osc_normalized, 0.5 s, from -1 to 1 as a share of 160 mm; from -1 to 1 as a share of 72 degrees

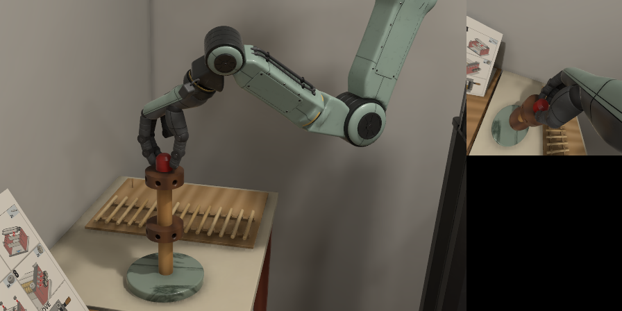R 552 200 292, 0 1 -100, 92 -38 0, 26, tips 20 33 149, 30 79 150, 8 77 150, -13 52 67. Camera 246 1213 712, 15 -92 -36, -98 -17 3

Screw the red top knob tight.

[-0.001, 0.002, -0.001, 0.003, -0.005, -0.372, 0.80, 0.000, 0.000, 0.000, 0.000, 0.000, 0.000, 0.000, 0.000, 0.000, 0.000, 0.000, 0.000]
